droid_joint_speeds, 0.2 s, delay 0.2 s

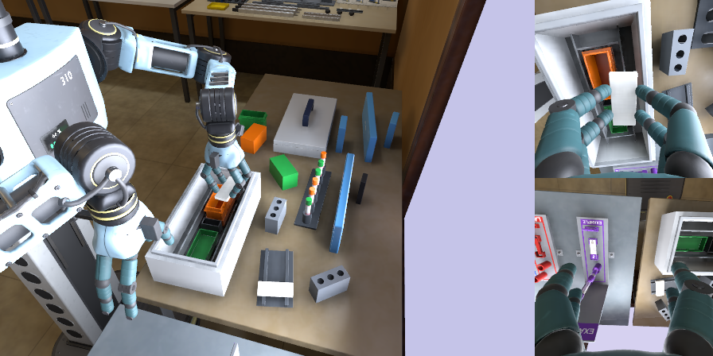R joints 90 67 -74 125 99 -103 -31, 381 -241 257, 0 0 -100, 0 100 0, 112, tips 19 -66 131, 19 66 131, -19 66 131, -19 -66 131. L joints 66 34 -71 112 -107 101 62, 414 88 142, 1 0 -100, 98 -20 1, 28, tips 19 21 130, 19 -23 131, -19 -22 131, -19 22 131. Torso joints 710. Base. Camera 641 -516 735, -16 73 -66, 98 21 0

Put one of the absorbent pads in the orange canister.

[0.00, 0.00, 0.00, 0.00, 0.00, 0.00, 0.00, 0.00, 0.000, 0.000, 0.000, 0.000, 0.000, 0.000, 0.000, 0.000, 0.000, 0.000, 0.000, 0.000, -0.01, 0.02, -0.01, 0.05, -0.03, 0.00, 0.06, 0.88, 0.000, 0.000, 0.000, 0.000, 0.000, 0.000, 0.000, 0.000, 0.000, 0.000, 0.000, 0.000, 0.000, 0.000, 0.000, 0.00]
